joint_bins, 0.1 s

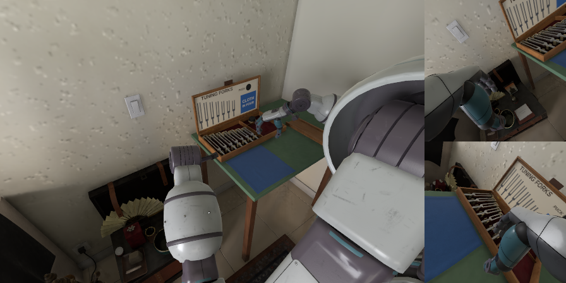R joints 33 43 -28 118 36 -66 10, 624 -195 90, 8 -3 -100, 87 50 5, 76, tips 22 6 153, 30 103 155, 6 102 154. L joints 13 40 3 128 33 -79 19, 551 350 131, 0 -1 -100, -100 6 0, 68, tips 22 -13 153, 30 -102 155, 6 -102 154. Torso joints 510. Base. Camera 23 537 748, 67 -41 -61, -56 -83 -5

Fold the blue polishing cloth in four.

124 126 129 133 120 123 138 125 128 131 128 128 126 128 128 129 128 132 123 118 130 120 124 132 111 128 126 128 128 130 128 128 127 128 128 128 128 128
